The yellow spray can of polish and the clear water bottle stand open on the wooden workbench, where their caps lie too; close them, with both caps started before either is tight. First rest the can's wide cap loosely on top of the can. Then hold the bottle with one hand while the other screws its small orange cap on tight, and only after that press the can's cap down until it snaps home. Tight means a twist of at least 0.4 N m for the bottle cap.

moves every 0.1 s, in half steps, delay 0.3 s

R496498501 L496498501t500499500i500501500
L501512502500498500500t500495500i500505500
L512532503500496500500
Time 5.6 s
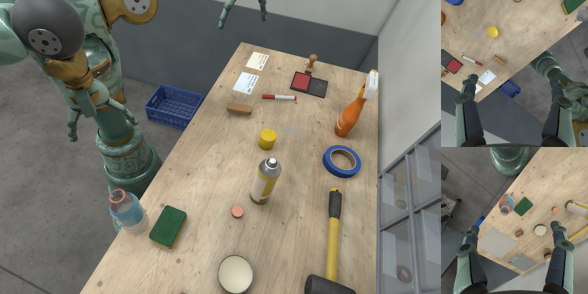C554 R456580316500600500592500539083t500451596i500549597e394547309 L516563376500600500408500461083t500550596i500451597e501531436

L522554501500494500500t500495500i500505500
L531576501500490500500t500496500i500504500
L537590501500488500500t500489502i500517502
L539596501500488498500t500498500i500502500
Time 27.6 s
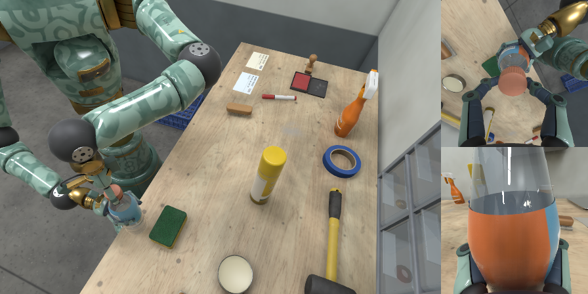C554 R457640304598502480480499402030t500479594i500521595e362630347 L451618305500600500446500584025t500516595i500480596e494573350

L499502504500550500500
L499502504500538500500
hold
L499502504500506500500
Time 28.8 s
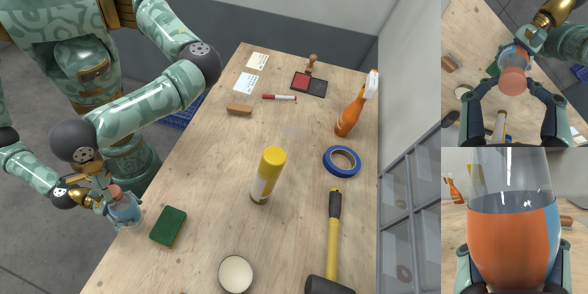C554 R457640304598502479479500402035t500477595i500523595e362630347 L451618305500600500462500592027t500517595i500479596e494573351

Rt500473498i500531496 Li500496501
Rt500486499i500524494 Lt500502500i500499500
Ri500511495
Rt500503502i500504498
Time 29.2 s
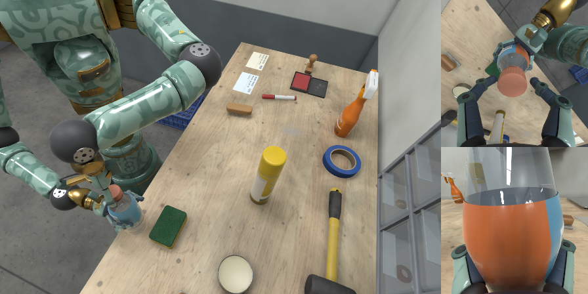C554 R457641304598502480480500402064t500462596i500537597e362630347 L451618305500600500461500592043t500526596i500472597e494573351

Ri500498501
Rt500503501i500495503 L501496504
Ri500493504 L507480506
Rt500502501i500493504 L519462507t500495500i500505500
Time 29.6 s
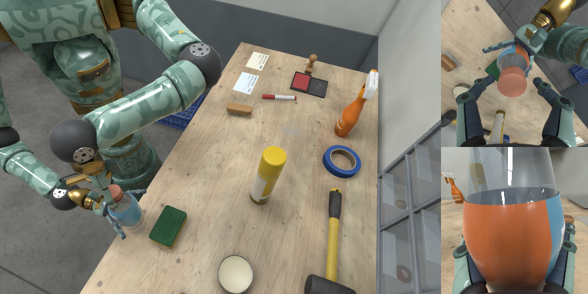C554 R457641304598502480480500402083t500448595i500561591e363630347 L451618305500600500461500592046t500528596i500471597e494573351

Ri500493504 L544452513500496500500
Ri500493503 L569452521500490500500t500495500i500505500
Ri500494502 L588460528500488500500t500495500i500505500
Ri500494502 L598472530500490500500t500495500i500505500
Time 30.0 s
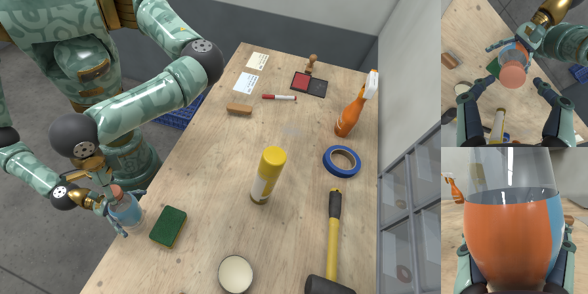C554 R457641304598502480480500402083t500451596i500555594e363630347 L452614306500600500461500592045t500528596i500472597e496571352

L602480529500490500500t500495500i500505500
L602484529500488500500t500495500i500505500
L602484529500488498500t500495500i500505500
Ri500499500 L602486529500488498500t500495500i500505500e528490552
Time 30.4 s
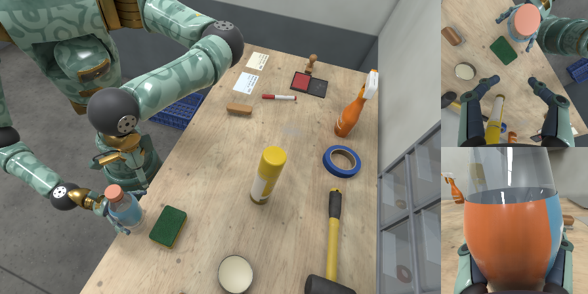C554 R457641304598502480480500402083t500451597i500549597e363630347 L470606310499600500454500589032t500521596i500478597e506567362

L602486529500488500500t500495500i500505500e525490551
R496498501 L600486530500488500500t500495500i500505500
R480498505t500500499i500501500 L600486530500488500500t500495500i500505500
R459498509 L600486528500488500500t500495500i500505500
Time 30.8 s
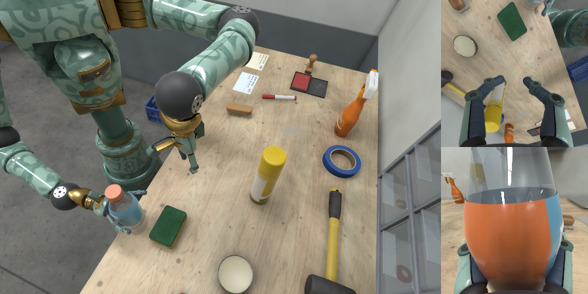C554 R457641304598502480480500402083t500451597i500548597e363630347 L492603315500600500447500585021t500515596i500483597e514566374

R435494513 L596486527500490498500t500495500i500505500
R418488515t500499500i500501500e433484521 L588488526500490498500t500495500i500505500
R418484515e431478520 L577492523500492500500t500495500i500505500
R427480513 L564498518500492500500t500495500i500505500
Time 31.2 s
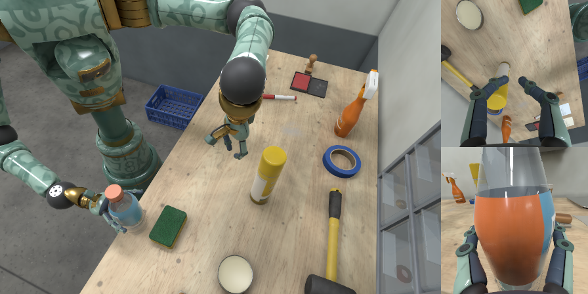C554 R453640305598502480480500402083t500451596i500548597e359630349 L515600321499600500439500580010t500509596i500489597e518565384

R441482513 L546504513t500497500i500506500
R456484510 L529508509t500496498i500507497
R476490506 L515506506500498498500t500484490i500523485
Lt500480487i500528479
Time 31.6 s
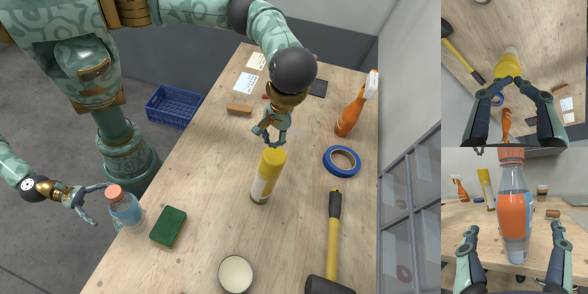C554 R437637308598502480480500402083t500450596i500549597e345625354 L532599326499600500434499575000t500504596i500494597e519564387

R498498501 L500500502t500488494i500517490
Lt500497498i500506497
Li500506497
Lt500497498i500506497
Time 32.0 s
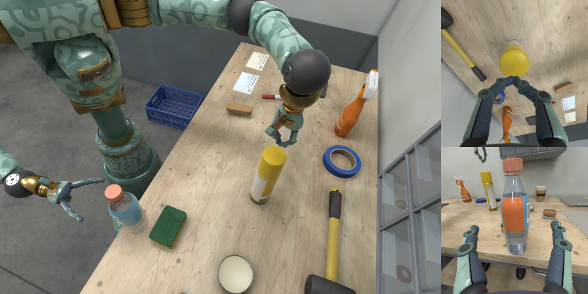C554 R431635309598502480480500402083t500450596i500549597e340623357 L537600327500600500433500574000t500501596i500496597e519565387

Lt500497498
Li500506497
L498512501
L498538500
L498548500
L498536501t500497498
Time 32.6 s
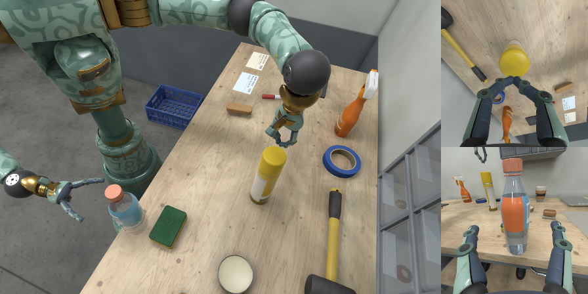C554 R431635309598502480480500402083t500450596i500549597e340623356 L537600326500600500433500574000t500503596i500495597e519565387

L498522501i500505497
L498516501
L498512501
L497514503t500491495i500513493
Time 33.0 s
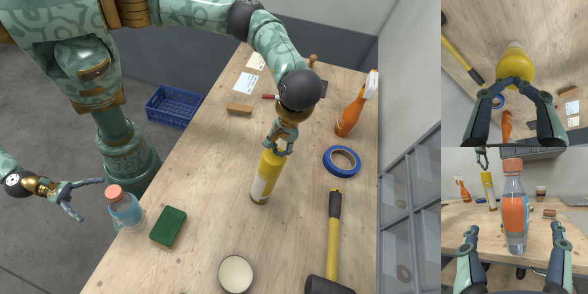C554 R431635309598502480480500402083t500450596i500549597e340623356 L537609326500600501433500574000t500503596i500495597e519568387

L498516501t500480485i500529477
R500500500 L498518501t500473474i500536458
Lt500473474i500536458
L499514504500500502500t500503503i500500503
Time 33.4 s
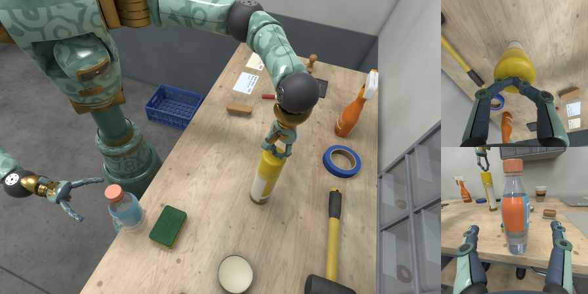C554 R431635309598502480480500402083t500450596i500549597e340623356 L536610326500600500433500574000t500501594i500496595e519569387

L499514504t500503503
hold
Lt500501502i500501502
L500510502t500517502i500486502
